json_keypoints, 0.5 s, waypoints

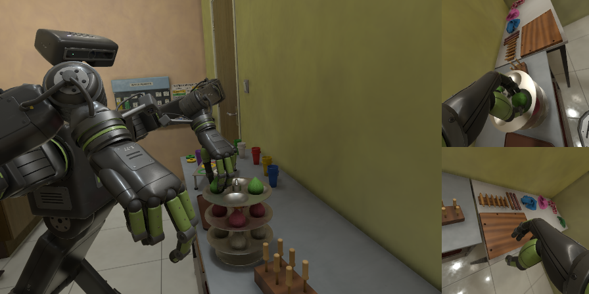R 421 -363 271, 0 1 -100, 94 -34 0, 43, tips 15 17 125, 24 76 125, 6 76 125, -10 40 66, -22 39 59. L 403 -4 207, 1 0 -100, -77 64 0, 29, tips 15 -24 124, 24 -68 126, 6 -68 125, -10 -40 63, -21 -39 57. Base. Camera 582 -655 479, -24 94 -25, 97 23 -7
{"right": {"points": [421.2, -364.3, 391.2, 391.5, -352.3, 271.3, 451.1, -374.1, 271.2], "thumb": [14.6, 17.3, 124.6], "index": [23.8, 75.8, 125.0], "middle": [6.2, 75.7, 125.3], "ring": [-9.5, 40.2, 65.9], "little": [-21.5, 39.1, 59.5]}, "left": {"points": [402.0, -3.9, 326.8, 383.7, 11.8, 206.7, 421.6, -19.6, 206.9], "thumb": [15.1, -24.1, 124.0], "index": [23.9, -68.5, 125.5], "middle": [6.4, -68.2, 125.5], "ring": [-9.6, -40.3, 62.9], "little": [-21.3, -39.2, 56.7]}, "base": [0.0, 0.0, 0.000]}

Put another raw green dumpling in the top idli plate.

{"right": {"points": [421.1, -364.6, 391.2, 391.4, -352.6, 271.3, 451.1, -374.4, 271.1], "thumb": [14.7, 18.0, 124.7], "index": [23.8, 75.9, 125.0], "middle": [6.1, 75.2, 125.2], "little": [-21.2, 39.2, 58.9]}, "left": {"points": [402.0, -3.9, 324.2, 379.2, 15.4, 204.0, 426.2, -23.5, 204.3], "thumb": [15.3, -18.5, 124.2], "index": [23.9, -75.2, 125.5], "middle": [6.4, -75.5, 125.6], "ring": [-9.7, -40.4, 63.4], "little": [-20.9, -39.2, 57.0]}, "base": [-0.1, 0.1, 0.000]}
